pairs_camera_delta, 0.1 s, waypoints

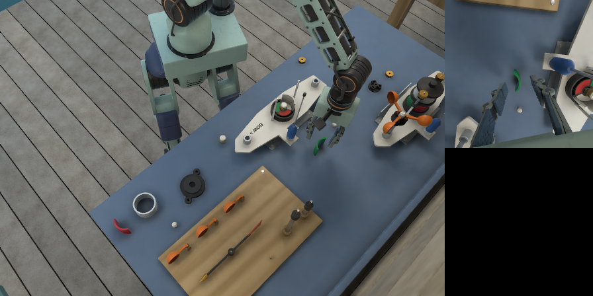R 289 -34 1067, -1 47 88, -90 -39 20, 54. Base. Camera 1004, 0 -47 -88

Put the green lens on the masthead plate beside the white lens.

position x=-2 y=+8 z=+16 rotation rx=+0.0 ry=+0.0 rz=-0.1 grip=-34 | base forward=+0 left=+0 turn_left=+0.0
